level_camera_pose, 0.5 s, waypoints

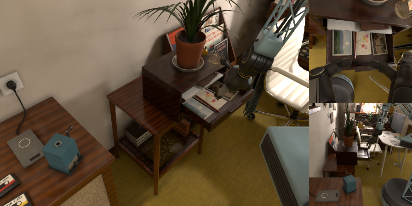R 321 725 844, -13 89 44, 77 -19 61, 46, tips 0 -37 161, 30 120 161, 0 33 161, -30 122 159. Camera 1571, 0 69 72, 100 0 0
R580681461487589544577481561046t500500500i500500500m500500500r500500500

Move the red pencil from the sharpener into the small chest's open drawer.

R581677459488590542577482561061t500492507i500505496m500507508r500503497
